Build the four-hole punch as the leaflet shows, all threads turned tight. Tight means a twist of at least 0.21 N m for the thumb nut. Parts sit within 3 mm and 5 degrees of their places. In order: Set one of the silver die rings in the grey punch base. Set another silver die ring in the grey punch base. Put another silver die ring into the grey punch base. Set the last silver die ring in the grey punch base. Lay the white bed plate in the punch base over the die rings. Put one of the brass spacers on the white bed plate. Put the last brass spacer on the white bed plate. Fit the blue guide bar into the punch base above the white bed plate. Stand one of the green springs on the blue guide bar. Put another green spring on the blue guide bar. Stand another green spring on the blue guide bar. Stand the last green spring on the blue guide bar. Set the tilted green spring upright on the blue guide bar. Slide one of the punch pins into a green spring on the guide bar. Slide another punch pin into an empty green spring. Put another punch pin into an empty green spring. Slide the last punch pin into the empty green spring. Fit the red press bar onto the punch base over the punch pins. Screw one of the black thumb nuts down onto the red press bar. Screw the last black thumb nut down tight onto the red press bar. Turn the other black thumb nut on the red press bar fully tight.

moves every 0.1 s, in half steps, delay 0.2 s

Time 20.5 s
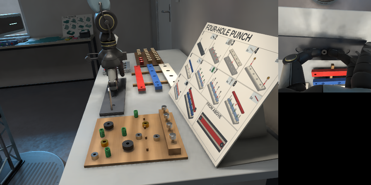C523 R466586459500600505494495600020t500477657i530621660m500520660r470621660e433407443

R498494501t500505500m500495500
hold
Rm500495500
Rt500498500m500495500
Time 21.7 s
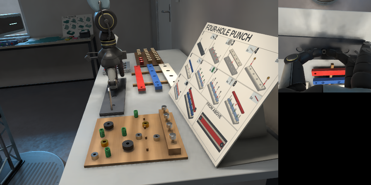C523 R466585459500600505494495600010t500481658i530618663m500514660r470618663e432406443

R500498500
R500496500
R500494500
R500494500
R500492500
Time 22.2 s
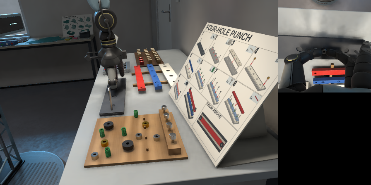C523 R466585459500600505494495600010t500481658i530618663m500514660r470618663e432406443

R497486499
R497478499
R500470500
R500474500
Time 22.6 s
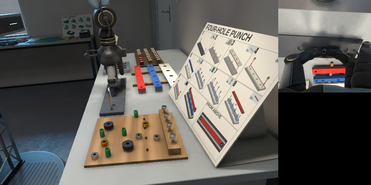C523 R466583459500600505494495600010t500481658i530618663m500514660r470618663e430404443

R500484500
hold
hold
hold
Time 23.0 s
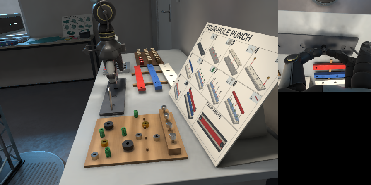C523 R466578459500600505494495600010t500481658i530618663m500514660r470618663e427400442

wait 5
R500510500
R500522500
R500530500
R500528500
